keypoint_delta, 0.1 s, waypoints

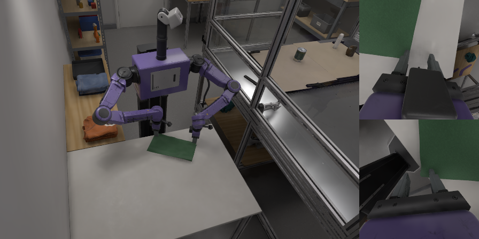R -57 1306 1197, 2 98 17, -14 17 -98, 50. L 202 1307 1153, 2 98 17, 13 -17 98, 50. Base. Camera 1329, 5 70 71, 100 -7 0

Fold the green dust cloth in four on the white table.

R498463487 L502465502491501500504499489 B500500500
